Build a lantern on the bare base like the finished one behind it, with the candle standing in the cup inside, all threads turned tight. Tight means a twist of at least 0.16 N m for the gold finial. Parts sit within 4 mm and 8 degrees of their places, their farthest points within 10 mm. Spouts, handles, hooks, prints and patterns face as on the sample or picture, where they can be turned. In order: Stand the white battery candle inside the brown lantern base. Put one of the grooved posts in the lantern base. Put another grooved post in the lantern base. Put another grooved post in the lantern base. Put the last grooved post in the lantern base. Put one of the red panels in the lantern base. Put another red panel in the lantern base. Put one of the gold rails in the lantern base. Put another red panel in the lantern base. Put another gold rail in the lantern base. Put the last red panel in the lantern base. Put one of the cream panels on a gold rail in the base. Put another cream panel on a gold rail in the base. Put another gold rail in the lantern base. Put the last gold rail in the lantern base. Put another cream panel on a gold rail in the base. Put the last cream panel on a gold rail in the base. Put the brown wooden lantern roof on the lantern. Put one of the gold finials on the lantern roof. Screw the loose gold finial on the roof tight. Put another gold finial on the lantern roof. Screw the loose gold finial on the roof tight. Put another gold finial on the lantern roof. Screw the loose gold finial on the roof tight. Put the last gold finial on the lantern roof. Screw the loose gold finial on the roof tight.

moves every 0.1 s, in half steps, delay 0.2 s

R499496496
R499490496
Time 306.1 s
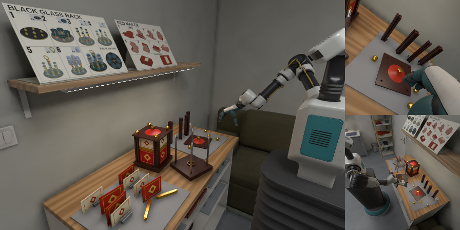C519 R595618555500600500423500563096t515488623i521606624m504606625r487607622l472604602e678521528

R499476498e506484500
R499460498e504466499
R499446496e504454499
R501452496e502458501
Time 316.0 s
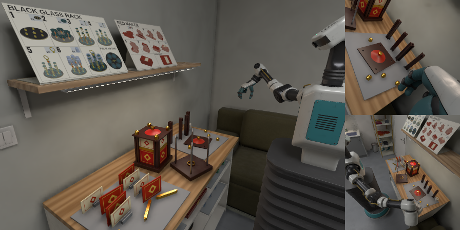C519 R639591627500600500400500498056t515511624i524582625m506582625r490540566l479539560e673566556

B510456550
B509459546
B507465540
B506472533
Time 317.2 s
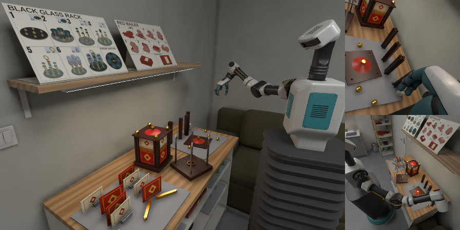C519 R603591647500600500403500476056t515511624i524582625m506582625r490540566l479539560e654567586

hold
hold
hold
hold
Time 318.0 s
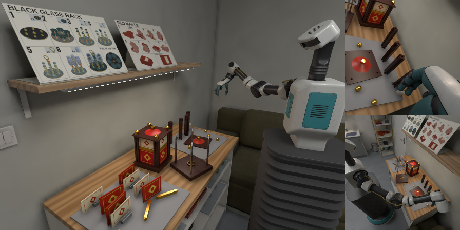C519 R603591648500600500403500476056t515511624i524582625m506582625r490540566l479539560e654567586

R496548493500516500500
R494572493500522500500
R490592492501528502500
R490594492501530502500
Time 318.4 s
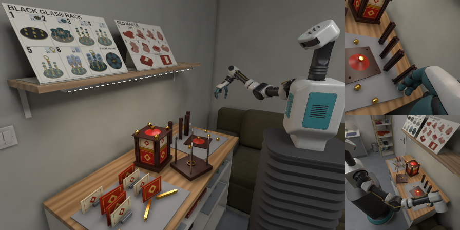C519 R602601648500600499401500486055t515512624i524582625m506582625r490540566l479539560e661573586

R490586494500526500500
R493564496502520499500
R495544495502514499500
R499522496502508501500
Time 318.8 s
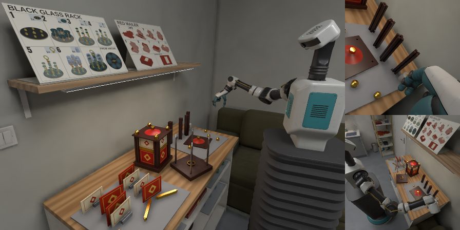C519 R600619647500600499400500504055t515512624i524582625m506582625r490540566l479539560e669580584

R501506496501504502500
hold
hold
hold
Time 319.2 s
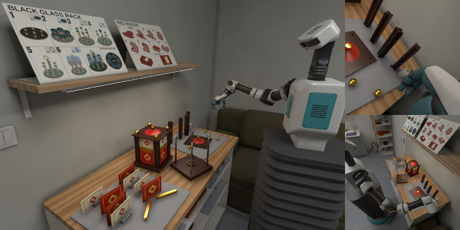C519 R600622647500600500400500508055t515512624i524582625m506582625r490540566l479539560e671581584

hold
hold
R499496498
hold
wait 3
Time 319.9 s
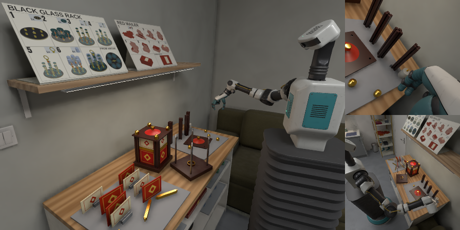C519 R599622647500600500400500507055t515512624i524582625m506582625r490540566l479539560e671581584

B500497503
B500491509
B499484515
B499477521
B499472527
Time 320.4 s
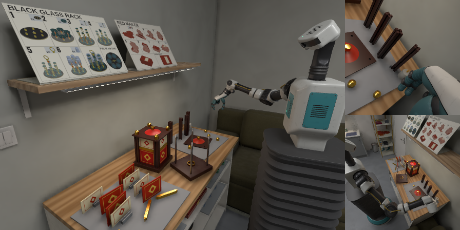C519 R597621648500600500400500506055t515512624i524582625m506582625r490540566l479539560e669581587

B499467532
B499463535
B499460538
R499496496 B499458540
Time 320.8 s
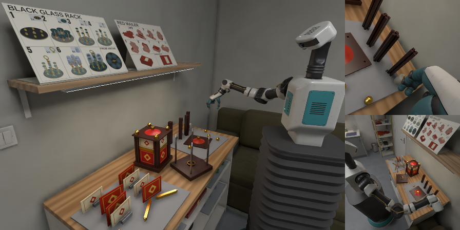C519 R586622655500600500400500497055t515512624i524582625m506582625r490540566l479539560e662581601

B499458541
B499457542
B499458541
B499460539
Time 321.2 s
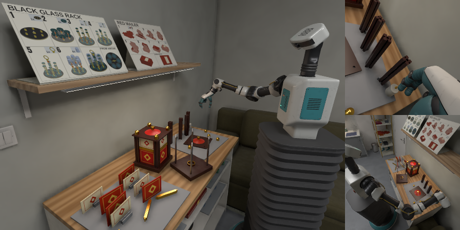C519 R569622663500600500401500485055t515512624i524582625m506582625r490540566l479539560e651581618

B499463536
B499467532
B499472527
B499477522
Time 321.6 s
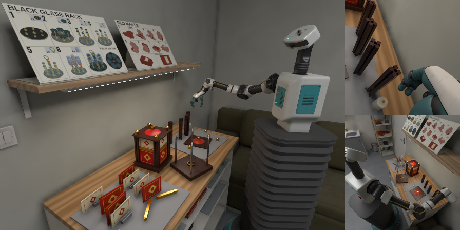C519 R552622668500600500403500474055t515512624i524582625m506582625r490540566l479539560e639581632

B499483517
B499489511
hold
hold
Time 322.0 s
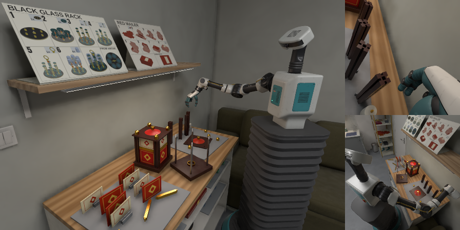C519 R543622669500600500405500468055t515512624i524582625m506582625r490540566l479539560e633581639

hold
hold
hold
hold
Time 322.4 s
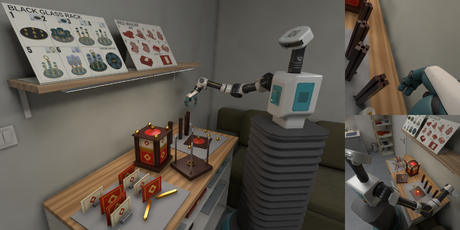C519 R542621669500600500405500468055t515512624i524582625m506582625r490540566l479539560e633581639

R501488498500502500500
R503476495500506500500
R500468494500512500500
R498474492500518500500
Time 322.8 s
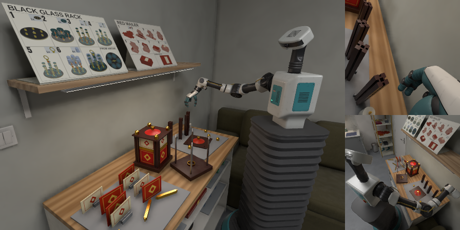C519 R542621669500600500405500468055t515512624i524582625m506582625r490540566l479539560e634580639

R496512493500524500500
R494558493500528500500
R494594493500530500500
R494604493500530500500
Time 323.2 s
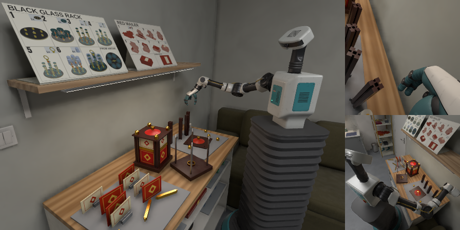C519 R541620669500600500402500481055t515512624i524582625m506582625r490540566l479539560e636582639

R495608495502522499500
R494604493
R496592493
R498574494
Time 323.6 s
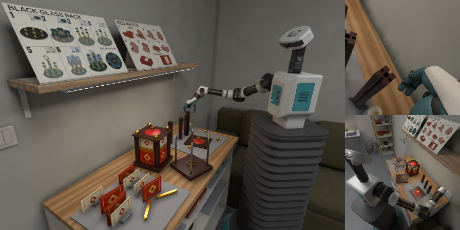C519 R540642668500600500400500499055t515512624i524582625m506582625r490540566l479539560e635593633

R499552496
R501530496
R501510498
R503502497
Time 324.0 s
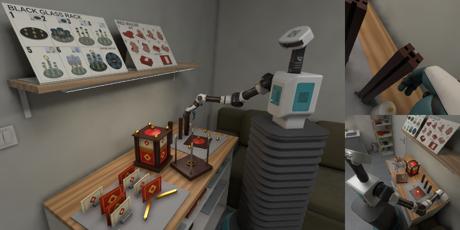C519 R539656668500600500400500499055t515512624i524582625m506582625r490540566l479539560e631598628

hold
hold
R503504497500502500500t500505500i500495500m500495500
R505514497
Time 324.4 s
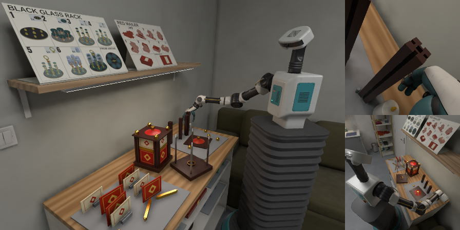C519 R539657667500600500400500499055t515512624i524582625m506582625r490540566l479539560e631599627

R507532496i500495500
R506540498501500502500t500507500i500497500m500497500r500501499l500500499
R503538497t500499500i500499500m501500500
R501526496t500507499i500495499m500496499
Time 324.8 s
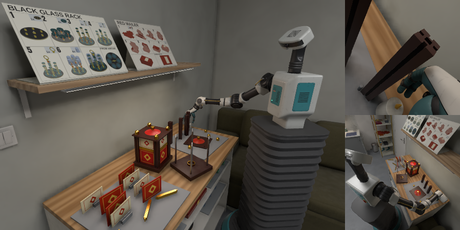C519 R540663667500600500400500499044t515518624i524576625m506577625r490540566l479539560e630600625

R501512496t500503500i500495500m500496500r500500501
R503504497l501500501
Ri500501500m500501500
R503498497t500511498i499495499m500496499r500500498l500500499
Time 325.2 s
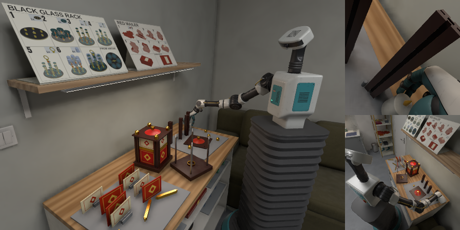C519 R540668667500600500400500499035t515522624i524572625m506573625r490540566l479539559e627601624

Rt501515497i499493499m500494499r500500497l500500497
R501496498t500509498i500494499m500495499r500500497l501500497
Rt501509498r500500497l501501497
Rr500500497
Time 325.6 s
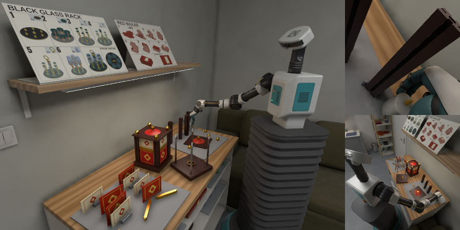C519 R540668667500600500400500499032t515525624i524571625m506572625r490540564l479539557e627601623

Rt501508498i499496499m500497499r500500497l500500498
R503490497t501507499m500498500r500500497l500500498
R503482497t501506499i499497500l500500498
R498464499r500501497l500501498
R489446499l500501498
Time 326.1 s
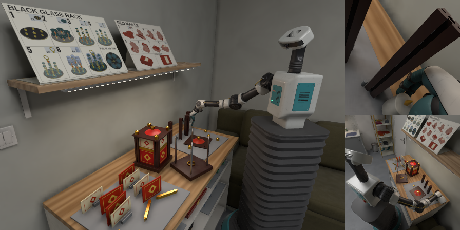C519 R540667667500600500400500499032t515524624i524571625m506572625r490540560l479540554e628601624

R473430499t500505499
R449420501t500504499i500497499m500498499r499501499l500501499
R432414500t500503499i500498499m500499499
R430412492t500503500r500501501l500500501
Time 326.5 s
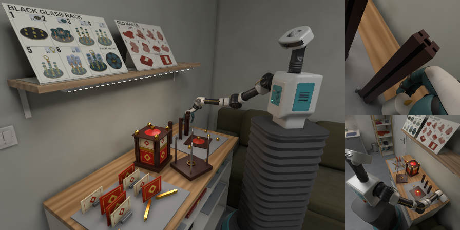C519 R536657668499600500400499499033t515524624i524571626m506572625r490541557l478541552e624597624

R440406483t500505500i500497500m500498500
R452400476t501510498i499495499m500496499r500501500
R470396467t501511498l500500499
R490396455t501510498i499494499m500495499r500501498
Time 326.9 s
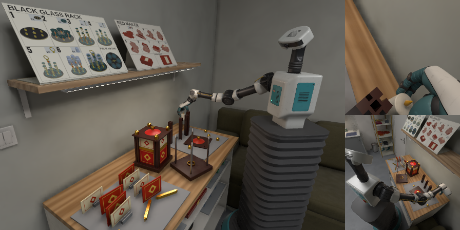C519 R522640667500600500400500499033t515524624i524571625m506572625r490542558l478541553e609588620

R512400445t501507498i500495499m500496499l500501499
R531410440t501506499
R544426439t500505499i499496499m500497499l501500500
R551444443i499497500m500498500r500499501l501499501
